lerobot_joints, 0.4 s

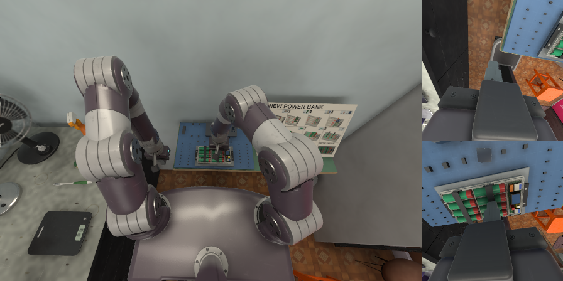R joints -27 36 44 83 0 18 26, 392 -23 939, 0 0 -100, 0 -100 0, 0. L joints 12 32 24 127 -4 -3 -7, 315 241 985, 0 0 -100, 1 -100 0, 0. Torso joints 864. Base. Camera 10 3 1723, 50 1 -86, 3 -100 0
{"right_j1.pos": -26.5, "right_j2.pos": 35.5, "right_j3.pos": 44.1, "right_j4.pos": 82.6, "right_j5.pos": -0.2, "right_j6.pos": 17.9, "right_j7.pos": 26.5, "right_grip.pos": 0, "left_j1.pos": 11.7, "left_j2.pos": 32.4, "left_j3.pos": 23.6, "left_j4.pos": 126.7, "left_j5.pos": -4.2, "left_j6.pos": -2.7, "left_j7.pos": -7.2, "left_grip.pos": 0, "t1.pos": 863.7, "forward.pos": 0.0, "left.pos": 0.0, "turn_left.pos": 0.0}

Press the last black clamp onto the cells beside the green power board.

{"right_j1.pos": -26.5, "right_j2.pos": 36.8, "right_j3.pos": 44.2, "right_j4.pos": 81.7, "right_j5.pos": -0.1, "right_j6.pos": 17.4, "right_j7.pos": 26.4, "right_grip.pos": 0, "left_j1.pos": 11.7, "left_j2.pos": 32.4, "left_j3.pos": 23.6, "left_j4.pos": 126.6, "left_j5.pos": -4.1, "left_j6.pos": -2.6, "left_j7.pos": -7.2, "left_grip.pos": 0, "t1.pos": 863.6, "forward.pos": 0.1, "left.pos": -0.2, "turn_left.pos": 0.0}
